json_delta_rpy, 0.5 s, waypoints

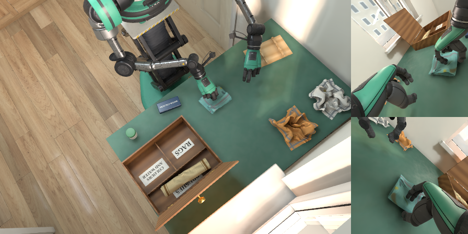R 458 22 820, 1 -1 -100, 100 0 1, 35, tips 15 22 124, 23 72 125, 6 72 125, -10 40 66, -21 39 60. L 527 192 903, 19 -18 -97, -69 68 -26, 30, tips 15 -24 124, 23 -69 125, 6 -69 125, -10 -40 66, -22 -40 59. Base. Camera 953 -352 2203, -34 11 -93, 58 80 -12

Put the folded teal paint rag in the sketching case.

{"right": {"position": {"x": 0.5, "y": 0.2, "z": -2.5}, "rotation": {"roll": 0.1, "pitch": -0.1, "yaw": 0.0}, "thumb": {"thumb_x": 0.1, "thumb_y": -0.3, "thumb_z": 0.0}, "index": {"index_x": 0.0, "index_y": -0.6, "index_z": 0.0}, "middle": {"middle_x": 0.0, "middle_y": -0.6, "middle_z": -0.1}, "ring": {"ring_x": -0.1, "ring_y": 0.1, "ring_z": -0.1}, "little": {"little_x": 0.3, "little_y": -0.1, "little_z": 0.1}}, "left": {"position": {"x": 0.1, "y": -0.2, "z": 0.0}, "grip": 0.32, "thumb": {"thumb_x": -0.3, "thumb_y": -0.3, "thumb_z": 0.0}, "index": {"index_x": 0.0, "index_y": 0.6, "index_z": 0.0}, "middle": {"middle_x": 0.0, "middle_y": 0.2, "middle_z": 0.0}, "ring": {"ring_x": -0.1, "ring_y": 0.0, "ring_z": 0.1}, "little": {"little_x": 0.4, "little_y": 0.0, "little_z": -0.4}}}
